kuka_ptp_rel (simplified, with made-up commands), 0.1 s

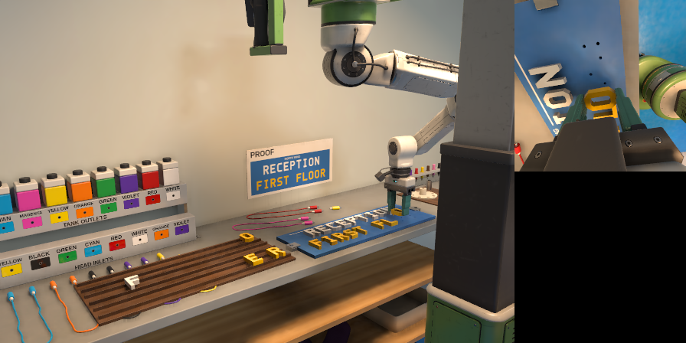R joints 118 83 -130 97 -105 52 -104, 435 -366 902, 0 0 -100, -100 -1 0, 49. Torso joints 605. Base. Camera -555 872 1406, 81 -53 -23, -55 -83 -2

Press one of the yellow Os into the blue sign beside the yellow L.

GRIP(39.0)
